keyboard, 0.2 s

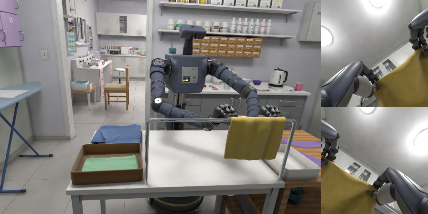R 343 303 836, 24 -6 -97, 6 -100 7, 2, tips 14 37 123, 16 55 125, 3 54 125, -12 52 121, -28 50 110. L 515 304 851, -3 -6 -100, 8 100 -6, 1, tips 16 -36 124, 22 -52 126, 5 -52 126, -12 -51 120, -27 -49 110. Base. Camera 614, 1 31 95, 100 -4 0

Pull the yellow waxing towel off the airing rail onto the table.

R> a1 r10 w7 i3 x2 thumb 0 1 0 index 0 -1 0 middle 0 -1 0 L> a1 r11 w7 i3 x1
